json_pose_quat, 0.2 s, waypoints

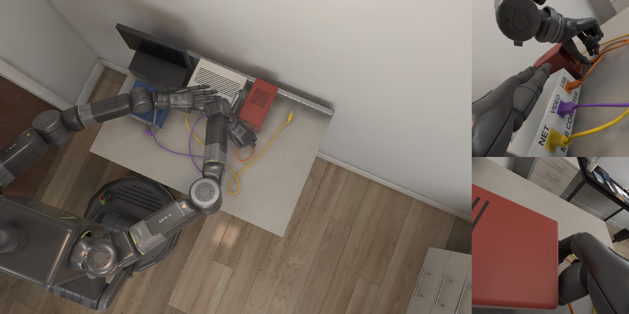R 547 -460 27, 6 -3 -100, -38 -93 0, 28, tips 15 25 125, 24 68 126, 6 68 125, -10 40 66, -21 39 60. L 583 -249 68, 26 -34 -91, -38 83 -42, 29, tips 55 -104 75, 26 -143 97, 4 -153 102, -18 -145 97, -40 -123 85. Base. Camera 271 -523 1363, 14 5 -99, 35 -94 0
{"right": {"position": [0.547, -0.460, 0.027], "rotation": [0.008, 0.981, -0.192, 0.032], "gripper": 0.028, "thumb": [0.015, 0.025, 0.125], "index": [0.024, 0.068, 0.126], "middle": [0.006, 0.068, 0.125], "ring": [-0.010, 0.040, 0.066], "little": [-0.021, 0.039, 0.060]}, "left": {"position": [0.583, -0.249, 0.068], "rotation": [0.091, -0.217, 0.952, -0.198], "gripper": 0.029, "thumb": [0.055, -0.104, 0.075], "index": [0.026, -0.143, 0.097], "middle": [0.004, -0.153, 0.102], "ring": [-0.018, -0.145, 0.097], "little": [-0.040, -0.123, 0.085]}, "base": [0.000, 0.000, 0.000]}

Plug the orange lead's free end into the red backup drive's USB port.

{"right": {"position": [0.549, -0.460, 0.016], "rotation": [0.009, 0.981, -0.191, 0.033], "index": [0.024, 0.069, 0.126], "middle": [0.006, 0.069, 0.125]}, "left": {"gripper": 0.030, "thumb": [0.055, -0.103, 0.075], "middle": [0.004, -0.154, 0.102], "ring": [-0.018, -0.145, 0.098]}}
